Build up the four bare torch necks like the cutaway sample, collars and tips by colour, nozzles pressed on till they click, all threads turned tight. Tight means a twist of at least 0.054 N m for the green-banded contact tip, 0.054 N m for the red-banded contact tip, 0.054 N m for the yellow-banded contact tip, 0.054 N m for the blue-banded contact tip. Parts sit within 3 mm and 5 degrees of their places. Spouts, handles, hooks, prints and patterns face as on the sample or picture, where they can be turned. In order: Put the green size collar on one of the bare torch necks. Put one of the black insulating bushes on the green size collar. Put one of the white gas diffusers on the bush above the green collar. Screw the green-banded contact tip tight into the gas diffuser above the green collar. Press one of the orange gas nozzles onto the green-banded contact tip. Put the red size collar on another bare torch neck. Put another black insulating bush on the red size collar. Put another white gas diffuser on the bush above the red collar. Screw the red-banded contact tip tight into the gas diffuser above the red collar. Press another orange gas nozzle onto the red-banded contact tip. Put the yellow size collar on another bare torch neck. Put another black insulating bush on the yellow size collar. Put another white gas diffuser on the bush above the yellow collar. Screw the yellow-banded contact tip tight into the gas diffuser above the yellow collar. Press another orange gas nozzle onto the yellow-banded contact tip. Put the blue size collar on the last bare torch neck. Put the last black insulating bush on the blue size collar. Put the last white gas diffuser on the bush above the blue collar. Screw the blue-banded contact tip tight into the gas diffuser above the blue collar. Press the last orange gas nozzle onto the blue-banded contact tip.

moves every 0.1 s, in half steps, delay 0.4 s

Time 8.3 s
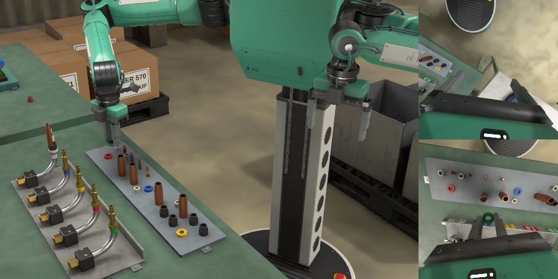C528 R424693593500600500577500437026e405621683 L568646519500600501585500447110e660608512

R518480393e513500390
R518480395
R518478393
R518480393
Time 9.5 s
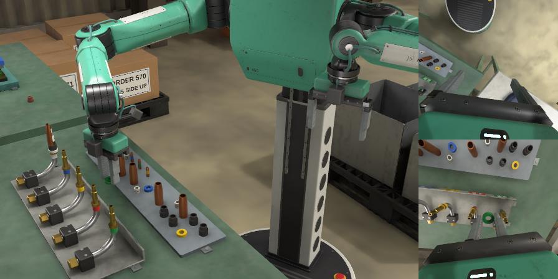C528 R434682523500600500577500437026e416624615 L568646519500600501585500447110e660608512

R498508500
R499504504
hold
hold
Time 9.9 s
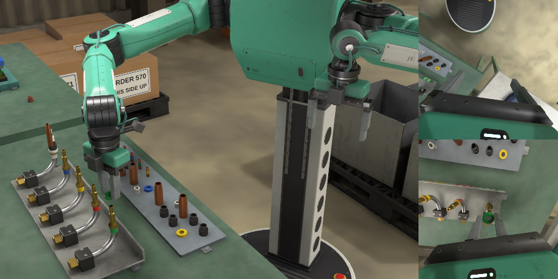C528 R436684511499600499577500437026e424624604 L568646519500600501585501447110e660608512

hold
hold
hold
hold
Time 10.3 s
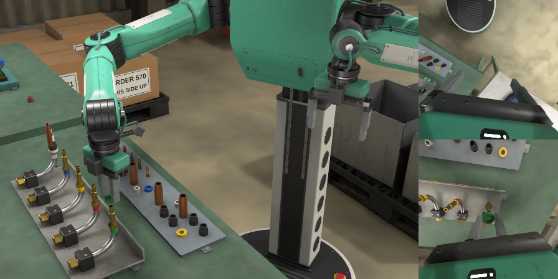C528 R436686510499600499577500437026e424625604 L568646519500600501585501447110e660608512

hold
hold
R499498504
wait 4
R500500502
R500502500
R500506500
R500510502
R499510504
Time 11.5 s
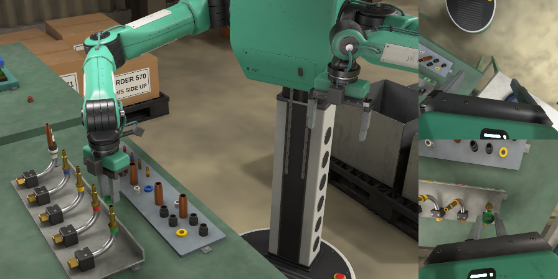C528 R436686511499600499577500437026e424625604 L568646519500600501585501447110e660608512

R499510504
R499510504
R501510504
R500508502
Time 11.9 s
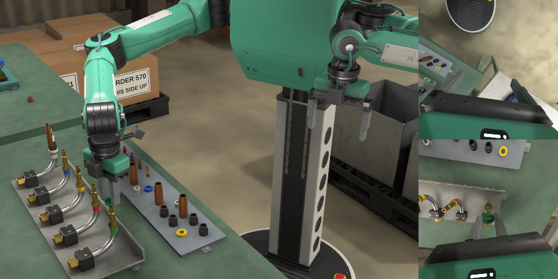C528 R436688510499600499577500437026e424626604 L568646519500600501585501447110e660608512

R500508502
R500508502
R501508504
R501508504
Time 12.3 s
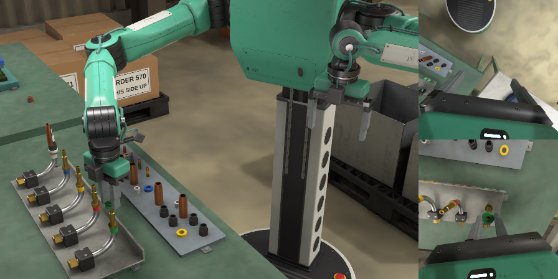C528 R436690510499600499577500437026e425627604 L568646519500600501585501447110e660608512

R499510504
R498510502
R500510502
R501508504
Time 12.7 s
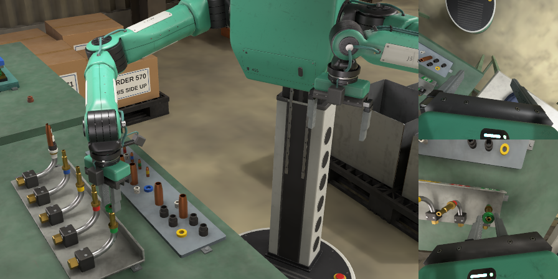C528 R436692510499600499577500437026e425628604 L568646519500600501585501447110e660608512

R499510504
R499510504
R499510504 L499498504
R499510504
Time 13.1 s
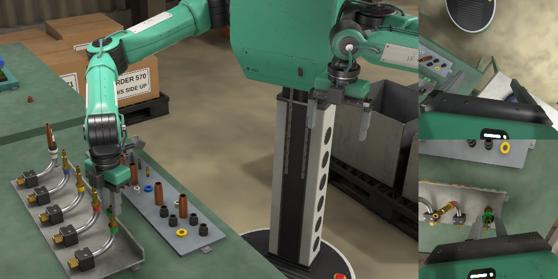C528 R436695510499600499577500437026e425629603 L568646519500600501585501447110e660608512

R499510504
R499508504
R499508504
R499510504
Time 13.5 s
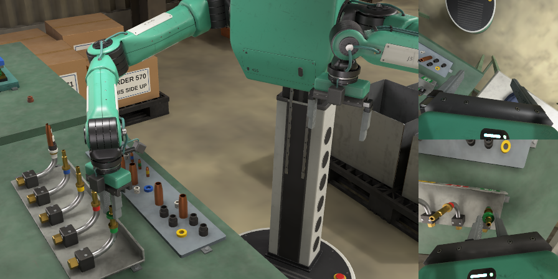C528 R436697510499600499577500437026e426630603 L568646519500600501585501447110e660608512

R499510504
R499510504
R499510504
R499510504
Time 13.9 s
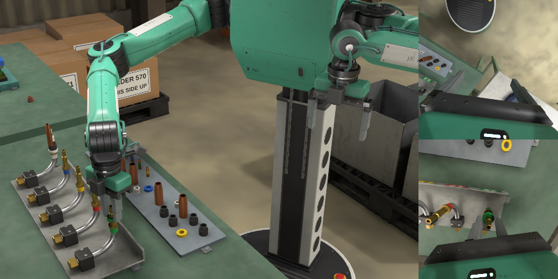C528 R436699510499600499577500437026e426631603 L568646519500600501585501447110e660608512

R499510504
R499510504
R499508504
hold
